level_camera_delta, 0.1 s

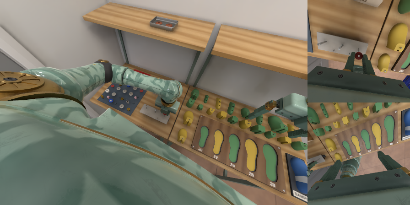R 402 338 113, 0 100 0, 84 0 -54, 110. L 65 532 251, 0 100 1, 90 0 -44, 23. Base. Head 32 59. Camera 631, 0 86 51, 100 0 0

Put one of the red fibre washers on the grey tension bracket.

R500500500 L500502500500500500490 B500500500
